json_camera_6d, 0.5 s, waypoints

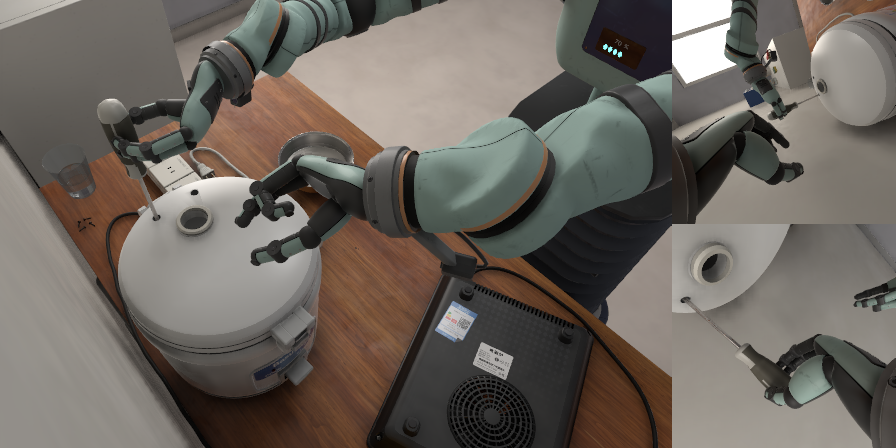R -224 -95 548, -97 24 -8, 24 79 -56, 23, tips 12 20 105, 20 56 105, 5 56 105. L -67 9 429, -81 56 16, 41 74 -54, 15, tips 13 -20 104, 13 -59 105, 5 -37 62. Camera 778, 1 -59 -80
{"right": {"position": [-0.224, -0.095, 0.548], "rotation": [0.069, 0.563, 0.824, 0.239, 0.792, -0.562], "gripper": 0.023, "thumb": [0.012, 0.020, 0.105], "index": [0.020, 0.056, 0.105], "middle": [0.005, 0.056, 0.105]}, "left": {"position": [-0.067, 0.009, 0.429], "rotation": [0.421, 0.374, 0.826, 0.406, 0.737, -0.541], "gripper": 0.015, "thumb": [0.013, -0.020, 0.104], "index": [0.013, -0.059, 0.105], "middle": [0.005, -0.037, 0.062]}}

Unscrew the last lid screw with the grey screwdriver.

{"right": {"position": [-0.226, -0.095, 0.551], "rotation": [0.062, 0.548, 0.834, 0.448, 0.731, -0.514], "gripper": 0.008, "thumb": [0.017, 0.038, 0.100], "index": [0.019, 0.046, 0.103], "middle": [0.005, 0.048, 0.102]}, "left": {"position": [-0.069, 0.009, 0.430], "rotation": [0.422, 0.373, 0.826, 0.406, 0.737, -0.541], "gripper": 0.015, "thumb": [0.013, -0.020, 0.104], "index": [0.012, -0.059, 0.105], "middle": [0.005, -0.037, 0.063]}}
